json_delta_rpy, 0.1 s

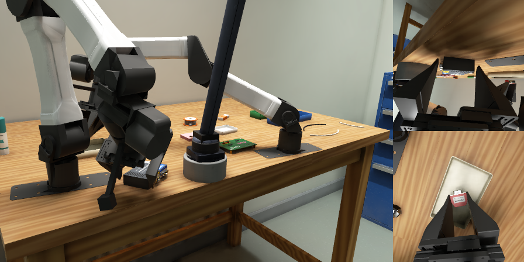R 241 242 50, -18 30 -94, 75 66 6, 30. L -15 167 22, 55 -40 -73, 67 74 10, 73. Camera -633 331 313, 86 -42 -28, -43 -90 3

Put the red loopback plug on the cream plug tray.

{"right": {"grip": 0.34}, "left": {"position": {"x": -6.3, "y": -3.8, "z": 15.2}, "rotation": {"roll": -0.9, "pitch": 1.6, "yaw": 0.0}, "grip": 0.97}}
